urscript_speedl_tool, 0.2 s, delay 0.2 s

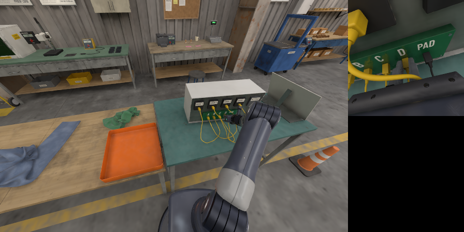R 436 685 690, -10 58 81, 99 -1 13, 15. Base. Head 0 45. Camera 760, 0 70 71, 100 0 0

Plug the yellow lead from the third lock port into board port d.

speedl(in_tool([-0.010, 0.001, -0.012, 0.00, 0.00, 0.00]), a=5)
rq_move(254)
set_base([0.000, 0.000, 0.00])
set_head([0.00, 0.00])
